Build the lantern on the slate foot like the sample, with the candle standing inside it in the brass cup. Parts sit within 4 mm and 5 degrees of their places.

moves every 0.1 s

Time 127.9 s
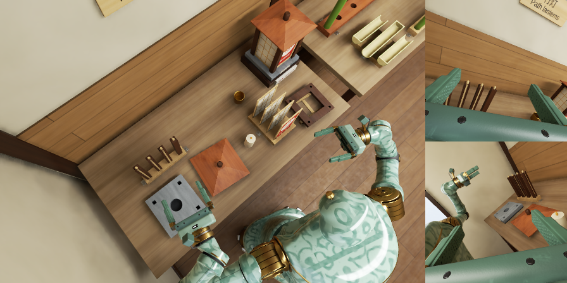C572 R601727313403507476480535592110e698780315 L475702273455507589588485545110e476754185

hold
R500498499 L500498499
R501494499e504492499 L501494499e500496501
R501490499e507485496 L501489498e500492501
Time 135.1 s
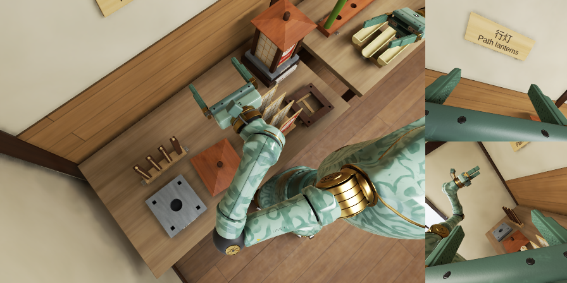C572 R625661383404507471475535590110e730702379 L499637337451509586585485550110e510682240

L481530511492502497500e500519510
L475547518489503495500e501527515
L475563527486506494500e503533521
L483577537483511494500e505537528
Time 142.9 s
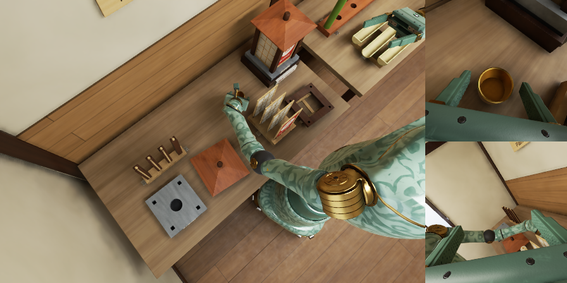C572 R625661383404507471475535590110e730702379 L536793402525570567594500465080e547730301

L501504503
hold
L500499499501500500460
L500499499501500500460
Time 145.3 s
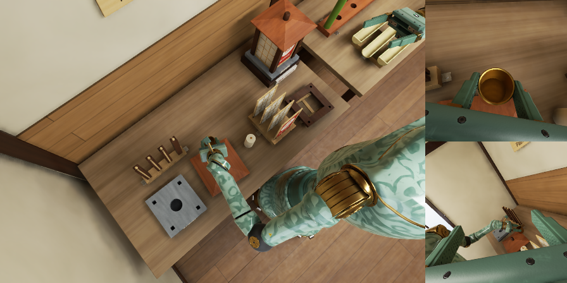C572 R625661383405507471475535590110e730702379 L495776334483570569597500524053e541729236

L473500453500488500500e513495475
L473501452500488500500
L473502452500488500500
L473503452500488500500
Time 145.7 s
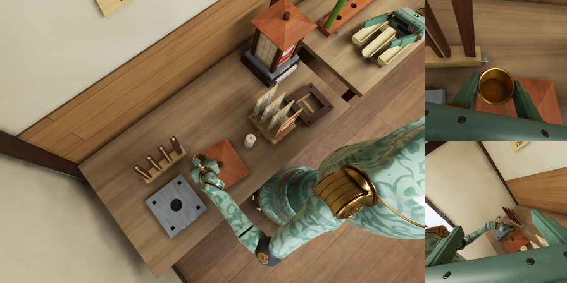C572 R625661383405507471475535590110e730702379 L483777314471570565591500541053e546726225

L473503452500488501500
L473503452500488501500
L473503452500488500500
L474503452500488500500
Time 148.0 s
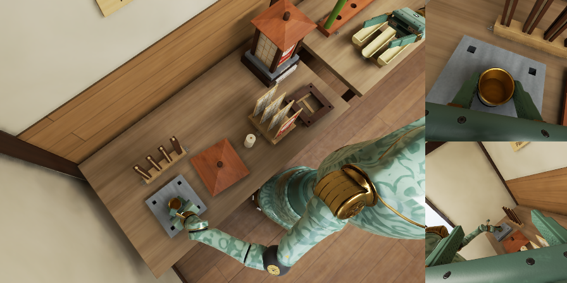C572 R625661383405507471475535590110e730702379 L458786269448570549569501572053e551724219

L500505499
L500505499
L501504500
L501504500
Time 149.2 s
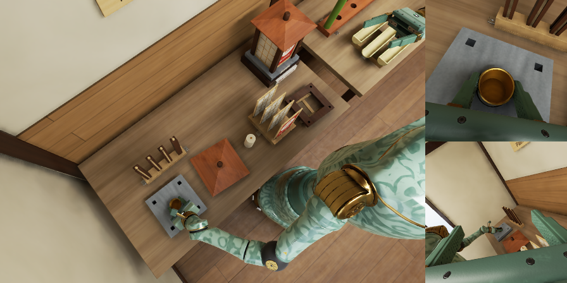C572 R625661383405507471475535590110e730702379 L458791269448570549569501572053e550726222

hold
hold
hold
L500499500500500500527
L501500499
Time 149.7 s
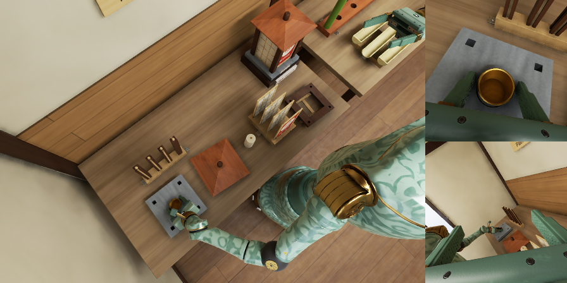C572 R625660383404507471475535590110e730702379 L457791269448570549569501572079e550726222

L501500499
hold
hold
L501493499
L502483498500500500490
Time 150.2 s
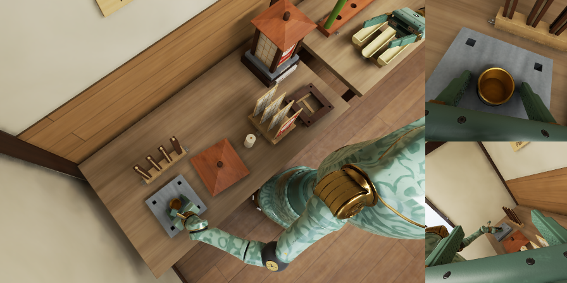C572 R625661383405507471475535590110e730702379 L458790269448570549569501572080e551726221

L507473500500501500500
L513467505500503500500
L523473516500507500500
L535487528499513499500
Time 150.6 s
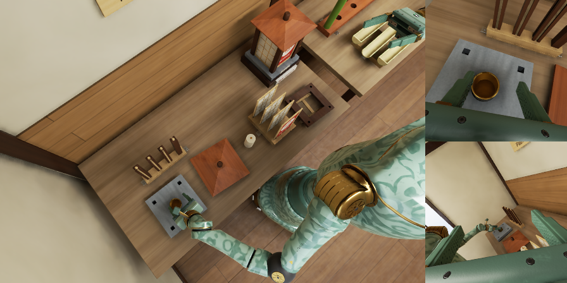C572 R625660383405507471475535590110e730702379 L464778272451570551573501568070e554720213

L543496536499516499500
L545499538499517499500
L545499538500517499500e506501498
L545499539500517499500e504501499
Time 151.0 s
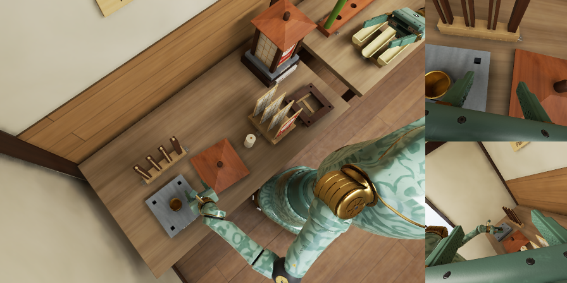C572 R625661383405507471475535590110e730702379 L483777287465572560587502549070e557719210

L546499539499516499500
L546499538499516499500
L546499537499517499500
L545498537499517499500
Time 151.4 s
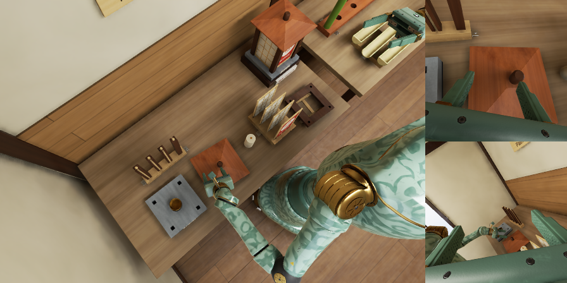C572 R625661383404507471475535590110e730702379 L500777301478573565595501530070e556719211

L545498537499517499500
L546499537499517499500
L545499537500517499500
L545498536500517499500
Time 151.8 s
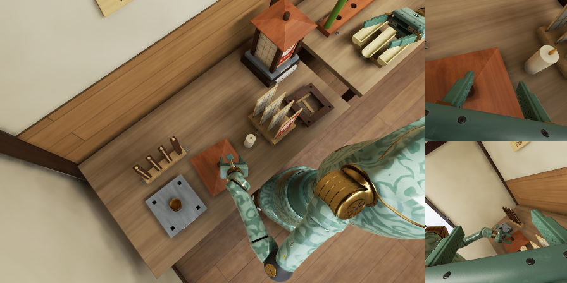C572 R625661383404507471475535590110e730702379 L523776319498574567600501503070e550721216

L544498535499516499500
L542498533499515500500
L534498527499513500500
L524499519499509499500
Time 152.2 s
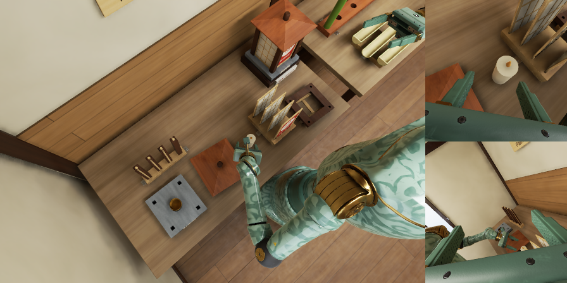C572 R625661383404507471475535590110e730702379 L541775332512575565598500481070e545725226

L514499511500505499500
hold
hold
L500500500
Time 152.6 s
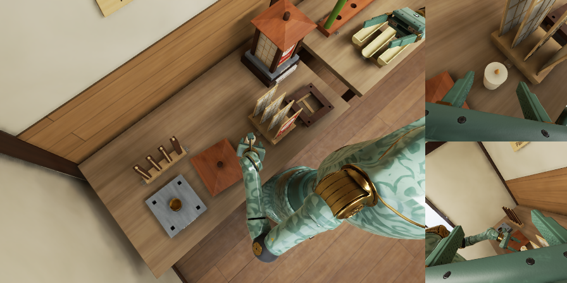C572 R625660383404507471475535590110e730702379 L544775335516575564597500477070e544726228

hold
L501505503
L502512508500501500500e506510509
L503518512
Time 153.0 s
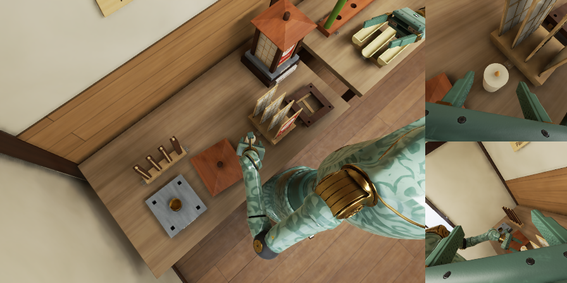C572 R625661383404507471475535590110e730702378 L545779337516575564597500476070e545728230

L503522514
L503521513
L503517511
L502511507500500501500
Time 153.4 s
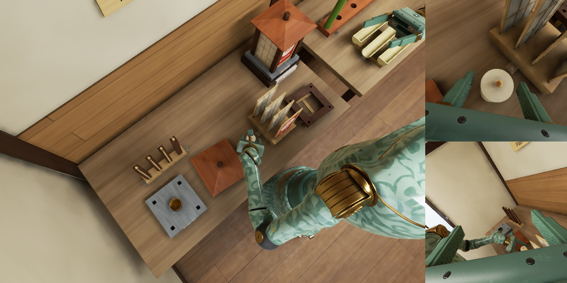C572 R625661383404507471475535590110e730702379 L546787343516575564597500476070e548734237

hold
L500501500
L500500500500500500460
L500500500500500500460
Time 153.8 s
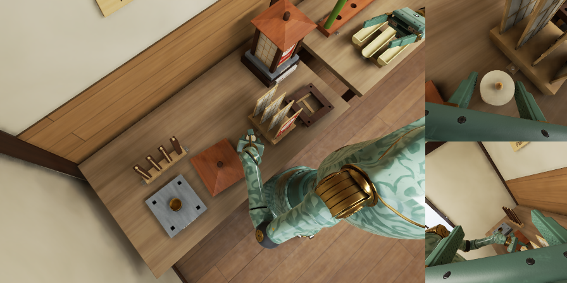C572 R625660383404507471475535590110e730702379 L546788343516575564597500476045e548734238

L500499499500500500460
L500499499500500500490
L500499500500500500490
L500494500500500500490
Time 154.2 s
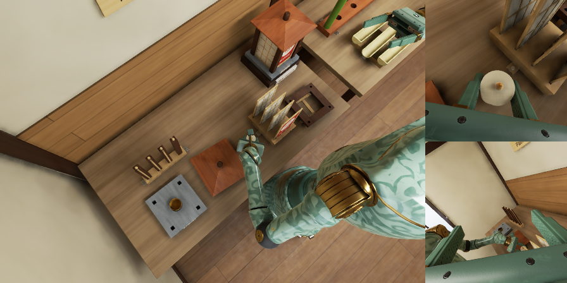C572 R625661383404507471475535590110e730702379 L546788343516575564597500476043e548734238

L500484499
L493479489500497500500
L483480475500491500500
L476482463500487500500
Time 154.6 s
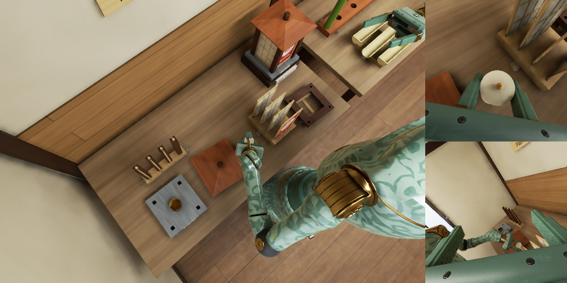C572 R625661384405507471475535590110e730702379 L541780336510575565599500484043e547730232

L473484458501486500500
L471485457501486500500e517481463
L471485456500485500500
L471485455499484500500
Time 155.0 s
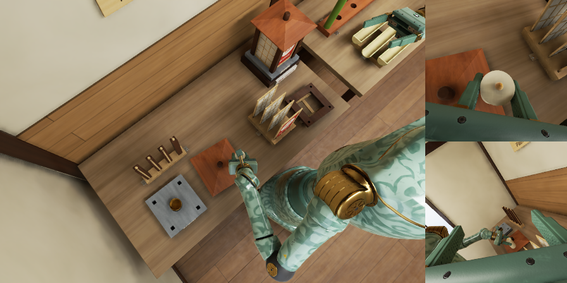C572 R625661383405507471475535590110e730702378 L529773317496575566600500506043e553722215

L471485455500485500500
L469486456500485501500
L466487457500484501500
L463489460500484500500
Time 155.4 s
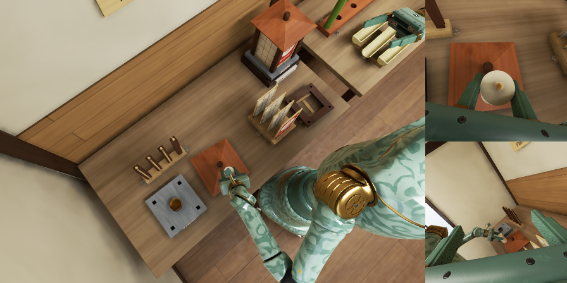C572 R625660383405507471475535590110e730702378 L515767299481575563596500528043e562714204

L458493463500483500500
L453497467500483500500
L451501472500484500500
L449502475499484501500
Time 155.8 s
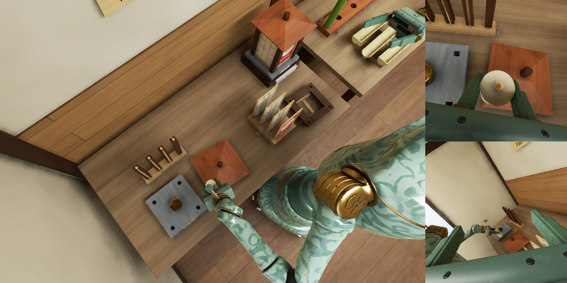C572 R625661383404507471475535590110e730702378 L494766286467575557587499550043e563713203

L448503476499484501500
L449503476500484500500
L449503476500484500500
L450504476500484501500
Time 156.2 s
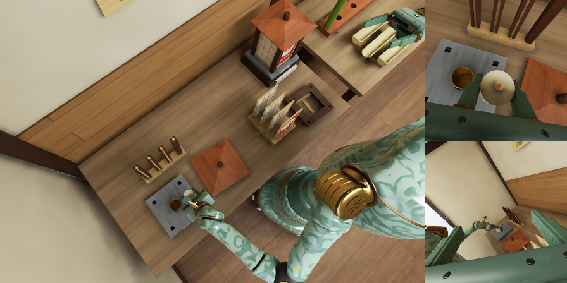C572 R625660383404507471475535590110e730702378 L472767276455575548573500569043e556715208

L451503477500484501500
L461505481499487500500
L475508488499492500500
L488509494500496500500
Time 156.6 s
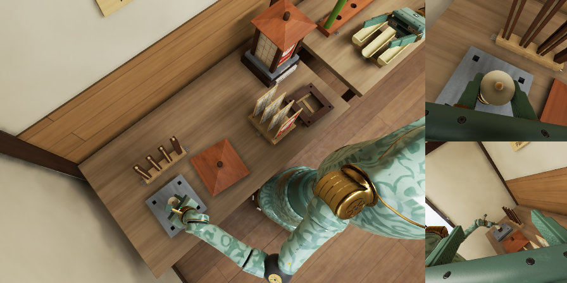C572 R624661383404507471475535590110e730702378 L457770270448575540561500579043e549717213

L496508497
L499505499
hold
hold
L501500500
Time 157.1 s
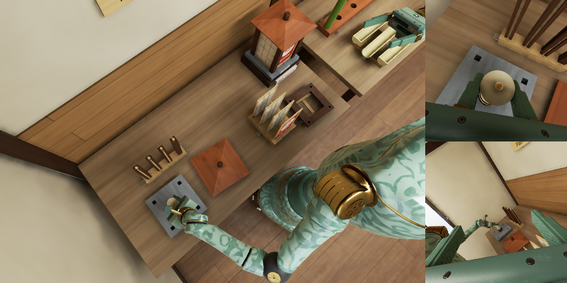C572 R625661383404507471475535590110e730702378 L457772269448575540561500579043e549718214

L501502501
L500505501
L500510501
L500515500
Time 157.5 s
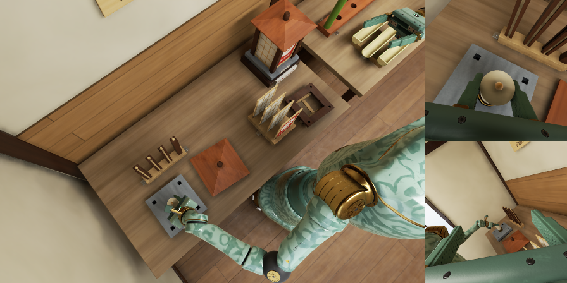C572 R625661383404507471475535590110e730702378 L457774270448575540561500579043e549719215

L500518500
L501519500
L501516500
L501513499
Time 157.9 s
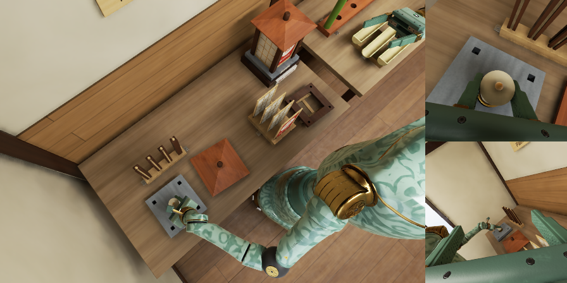C572 R625661383405507471475535590110e730702378 L457782270448575540561500579043e549722218

L500509499
L500507500
hold
hold
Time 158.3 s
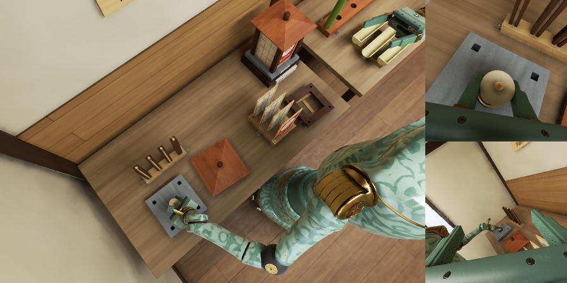C572 R625660383404507471475535590110e730702378 L457785270447575540561500579043e549723220

hold
L500501499500500500527
hold
hold
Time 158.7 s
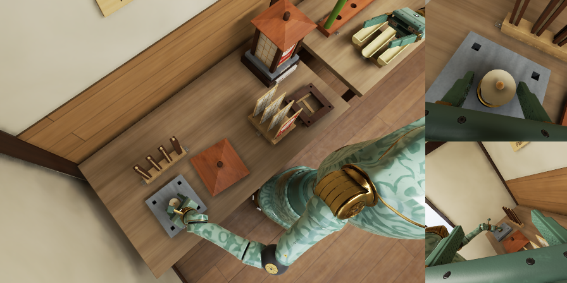C572 R625661383404507471475535590110e730702378 L457785270448575540561500579070e549724220

L500499500
L500497500
L501489499
L502479499
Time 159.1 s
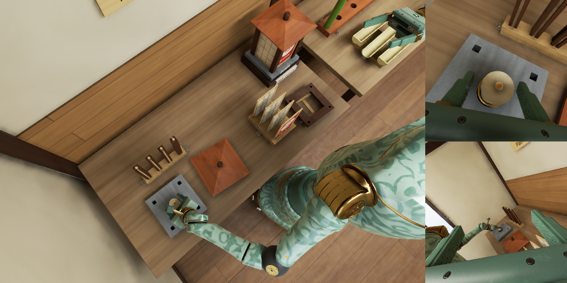C572 R625661383405507471475535590110e730702378 L457782270448575540561500580070e549723219

L503465498
L504455499500500500474e503486484
L505456509500501500500e499487488
L505461522501503501500
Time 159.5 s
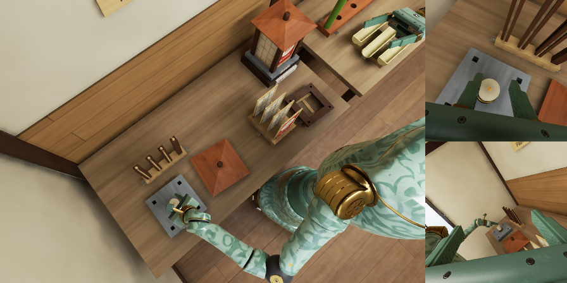C572 R625660383405507471475535590110e730702379 L459764272448575541562500579044e550717212

L505469536501505501500
L506477546501506501500
L507480551501507501500
L508480552502507501500
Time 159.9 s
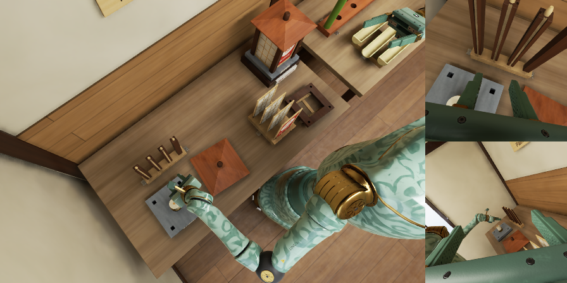C572 R625661383404507471475535590110e730702379 L462754292451574546569500573044e543715215

L508480552502507502500
L508481551502507502500
L507482548501506501500
L507483544501506501500
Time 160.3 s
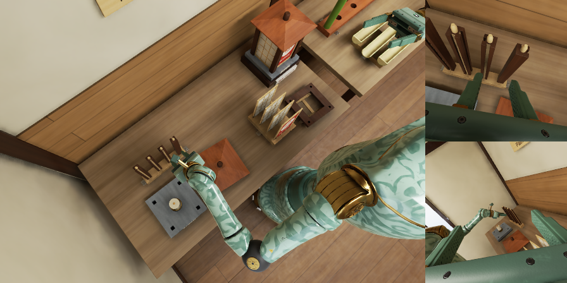C572 R625661383404507471475535590110e730702379 L466746313453572552575501566044e533713224

L505486534501505501500
L504491522501503500500
L502495510
L501498502501501500500
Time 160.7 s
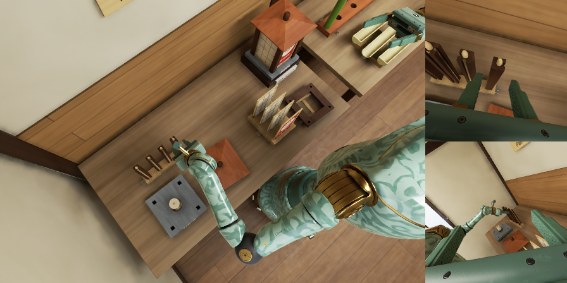C572 R625661383404507471475535590110e730702379 L467743322455571554577500563044e528712229

hold
hold
L496505505
L493511509
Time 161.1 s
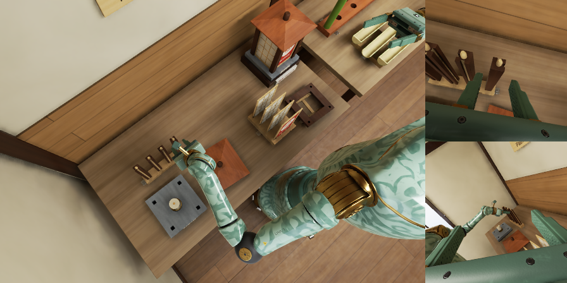C572 R625660383404507471475535590110e730702379 L466745323455571555578500563044e527712230

L490515512
L489517513
L489517514
L489517513
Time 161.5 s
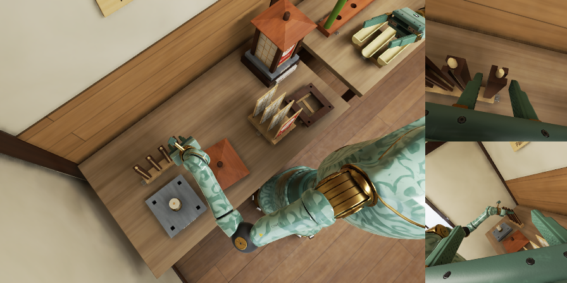C572 R625661383404507471475535590110e730702379 L461752329455571555578500563044e526715237

L491514511
L493511508
L496506505
hold
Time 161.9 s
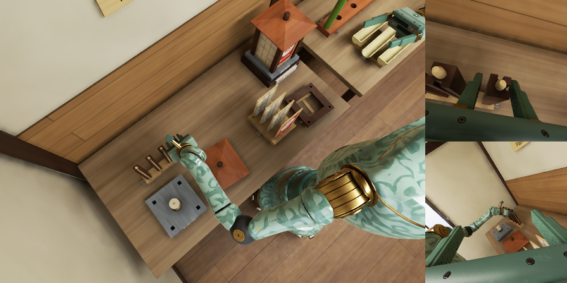C572 R625661383404507471475535590110e730702379 L459756332455571555578500563044e525717243

hold
L500499499500500501460
L500499499500500501460
L500499500500500500460
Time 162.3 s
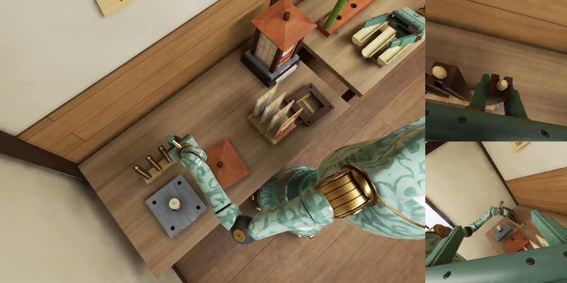C572 R625661383405507471475535590110e730702379 L459756332455570555578501563023e525717243

hold
L500498500
L501491499
L501483498
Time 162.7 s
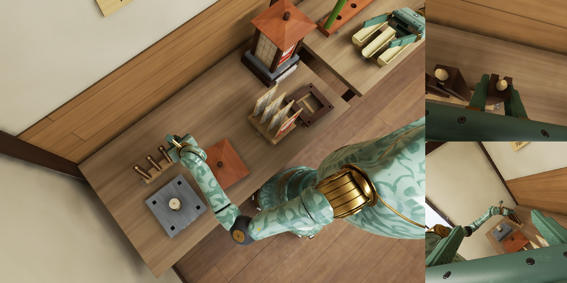C572 R625661383405507471475535590110e730702379 L459754332455570555578500563023e525717242

L504480494
L509483488
L518489476
L526494465500501500500e522500463
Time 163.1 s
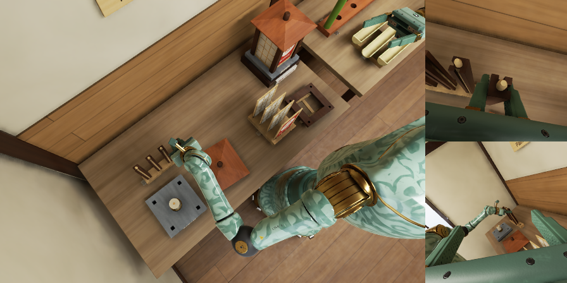C572 R624661384405507471475535590110e730702379 L464748324455570555578500563024e525713234

L531497458
L532497456
L532497457
L531498457
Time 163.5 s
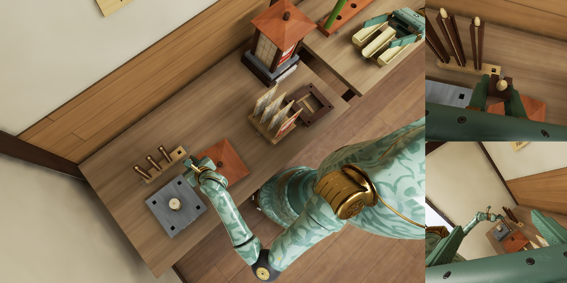C572 R625661383405507471475535590110e730702378 L478746306455570555578500562024e540714217

L529498455
L524498452500501500500
L510498450
L495499449e530493483
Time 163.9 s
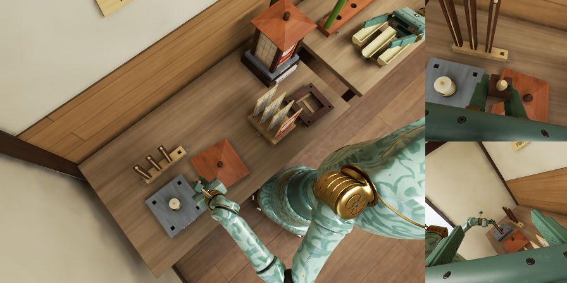C572 R625660383405507471475535590110e730702378 L485745285456570556579501561024e558710203

L481500453e517498493
L471501457e502496497
L465501458500500500500e491492498
L464500459e486492500
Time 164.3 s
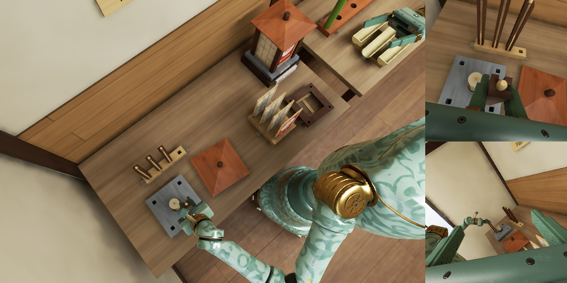C572 R625661383405507471475535590110e730702379 L472745266457570557579500561024e560708201

L465499460e483492502
L466500461e482492503
L468500464e480493505
L473500470499500500500e481494506
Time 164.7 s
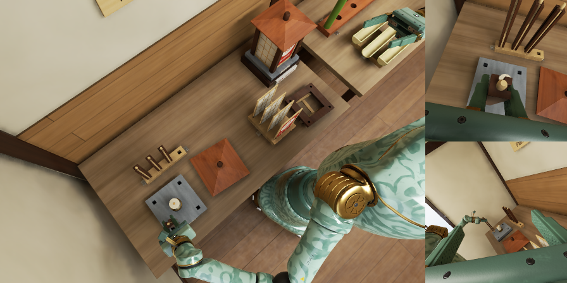C572 R625660383404507471475535590110e730702378 L457745250456570557579500561024e552705202

L483503481
L492507491
L498505497
hold
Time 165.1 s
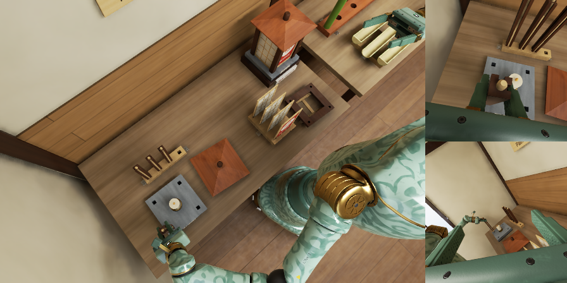C572 R625661383404507471475535590110e730702378 L453747247456570556579500561024e549704204

hold
L501501500
L501504500
L501505500
L500505500
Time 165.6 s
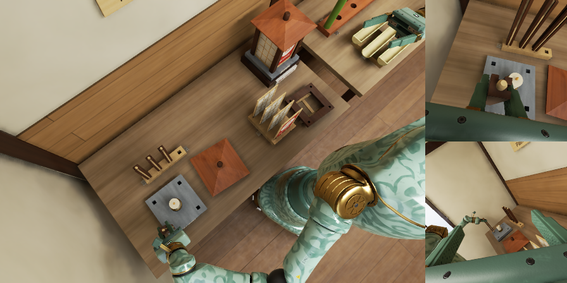C572 R625661383405507471475535590110e730702378 L454749247457570556579500561024e549705204

L500505500
L500505500
L500505500
L501505500
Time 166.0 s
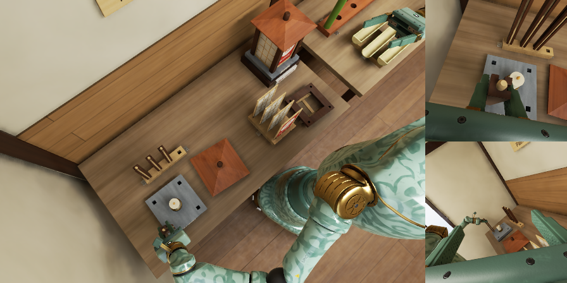C572 R625660383405507471475535590110e730702378 L454751247456570556579500561024e549706205

L501506500
L500506499
L500505499
L500505500
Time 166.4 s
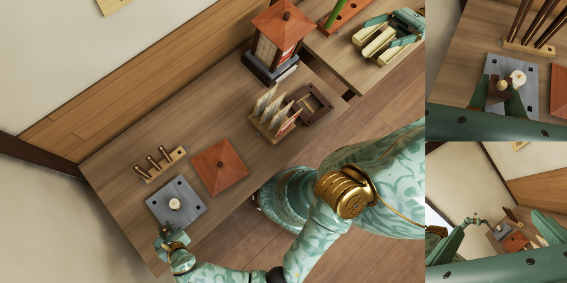C572 R625661383405507471475535590110e730702378 L454754247456570556579500561024e549707206

L501505500
L501505500
L500505500
L500504500
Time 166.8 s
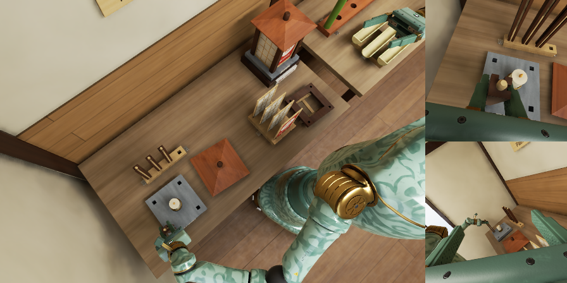C572 R625660383404507471475535590110e730702378 L454756247456570556579500561024e549708206

hold
L499500500
hold
L500500500
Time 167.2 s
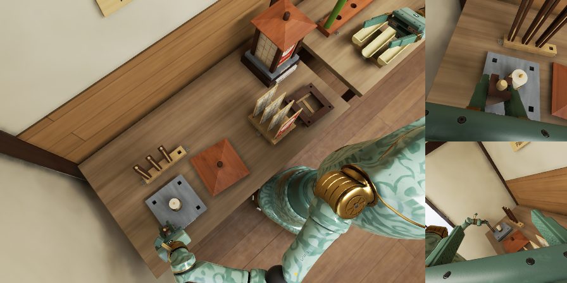C572 R625661383405507471475535590110e730702378 L453756247457570556579500561024e548708206

hold
hold
hold
L500500500500500500520
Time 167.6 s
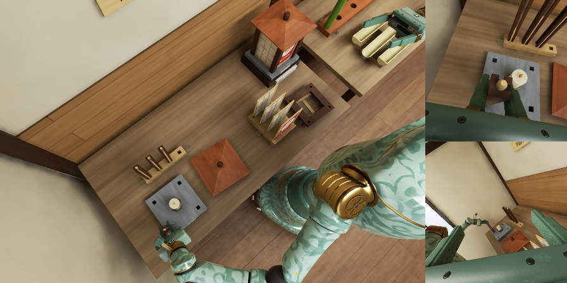C572 R625660383404507471475535590110e730702378 L454756247456570556579501561024e549708206

hold
hold
hold
hold
